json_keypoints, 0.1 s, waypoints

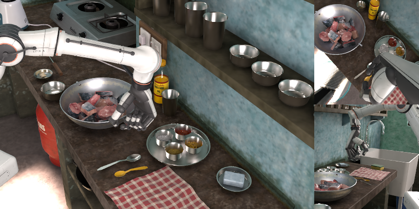R 392 -409 971, -62 31 -72, 72 -14 -68, 13, tips 24 42 154, 24 91 156, 9 62 105, -14 57 93, -30 55 85. Camera -538 -1079 1896, 71 39 -58, 50 -87 2
{"arm": {"points": [467.1, -445.8, 1057.2, 380.5, -406.7, 982.1, 404.3, -411.2, 959.6], "thumb": [24.1, 42.1, 154.3], "index": [24.4, 91.4, 156.5], "middle": [8.8, 61.8, 105.2], "ring": [-14.0, 57.4, 93.4], "little": [-30.3, 55.3, 85.0]}}

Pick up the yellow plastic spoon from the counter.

{"arm": {"points": [452.7, -464.8, 1029.6, 367.5, -441.5, 946.7, 394.2, -434.1, 928.1], "thumb": [24.8, 41.3, 154.9], "index": [24.7, 91.8, 157.1], "middle": [8.7, 61.8, 105.3], "ring": [-14.1, 57.5, 93.4], "little": [-29.9, 56.2, 84.6]}}
